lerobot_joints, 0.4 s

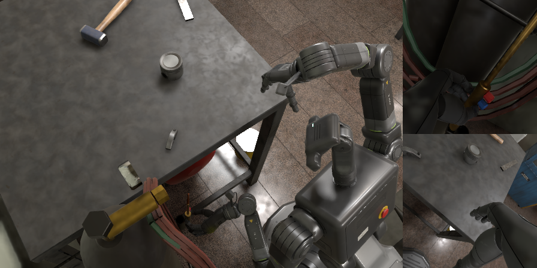R joints 169 7 -77 67 114 -115 69, 425 21 1104, -24 0 -97, 97 0 -24, 96, tips 15 -12 123, 21 106 124, 4 106 125, -13 107 122, -28 104 102. L joints 9 16 -14 137 -62 -98 136, 436 377 628, 80 42 -42, 44 -90 -6, 16, tips 15 -35 125, 23 -67 124, 3 -65 123, -12 -79 121, -28 -85 109. Torso joints 45. Camera 150 552 2019, 33 -28 -90, -66 -75 -1
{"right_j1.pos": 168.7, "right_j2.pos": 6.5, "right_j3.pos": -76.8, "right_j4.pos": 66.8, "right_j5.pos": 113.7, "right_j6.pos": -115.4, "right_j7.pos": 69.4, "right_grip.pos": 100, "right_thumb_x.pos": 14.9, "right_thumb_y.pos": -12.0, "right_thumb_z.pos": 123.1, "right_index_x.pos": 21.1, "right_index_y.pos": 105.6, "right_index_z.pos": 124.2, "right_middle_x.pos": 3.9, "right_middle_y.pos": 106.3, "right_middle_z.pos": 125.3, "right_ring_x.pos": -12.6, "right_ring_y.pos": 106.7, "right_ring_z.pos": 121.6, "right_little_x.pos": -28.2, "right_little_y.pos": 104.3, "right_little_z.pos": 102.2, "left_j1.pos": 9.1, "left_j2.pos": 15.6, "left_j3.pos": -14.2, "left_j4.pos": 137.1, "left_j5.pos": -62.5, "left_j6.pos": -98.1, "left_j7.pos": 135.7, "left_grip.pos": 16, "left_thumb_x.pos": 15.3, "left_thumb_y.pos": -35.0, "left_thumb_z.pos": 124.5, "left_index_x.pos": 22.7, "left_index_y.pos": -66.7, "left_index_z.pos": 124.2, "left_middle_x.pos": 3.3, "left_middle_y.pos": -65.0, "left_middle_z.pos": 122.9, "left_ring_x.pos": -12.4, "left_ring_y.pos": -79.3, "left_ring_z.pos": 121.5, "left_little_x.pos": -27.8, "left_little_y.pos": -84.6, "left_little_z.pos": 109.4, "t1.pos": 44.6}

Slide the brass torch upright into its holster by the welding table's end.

{"right_j1.pos": 168.3, "right_j2.pos": 6.7, "right_j3.pos": -76.9, "right_j4.pos": 67.3, "right_j5.pos": 113.7, "right_j6.pos": -115.2, "right_j7.pos": 69.6, "right_grip.pos": 100, "right_thumb_x.pos": 14.9, "right_thumb_y.pos": -12.0, "right_thumb_z.pos": 123.1, "right_index_x.pos": 21.1, "right_index_y.pos": 105.6, "right_index_z.pos": 124.3, "right_middle_x.pos": 3.9, "right_middle_y.pos": 106.3, "right_middle_z.pos": 125.3, "right_ring_x.pos": -12.6, "right_ring_y.pos": 106.7, "right_ring_z.pos": 121.6, "right_little_x.pos": -28.2, "right_little_y.pos": 104.3, "right_little_z.pos": 102.2, "left_j1.pos": 9.7, "left_j2.pos": 15.3, "left_j3.pos": -14.2, "left_j4.pos": 136.3, "left_j5.pos": -62.7, "left_j6.pos": -98.2, "left_j7.pos": 135.7, "left_grip.pos": 1, "left_thumb_x.pos": 18.5, "left_thumb_y.pos": -60.6, "left_thumb_z.pos": 114.3, "left_index_x.pos": 21.5, "left_index_y.pos": -54.6, "left_index_z.pos": 120.3, "left_middle_x.pos": 4.8, "left_middle_y.pos": -54.0, "left_middle_z.pos": 118.5, "left_ring_x.pos": -12.4, "left_ring_y.pos": -79.5, "left_ring_z.pos": 121.5, "left_little_x.pos": -27.7, "left_little_y.pos": -84.6, "left_little_z.pos": 109.4, "t1.pos": 44.7}
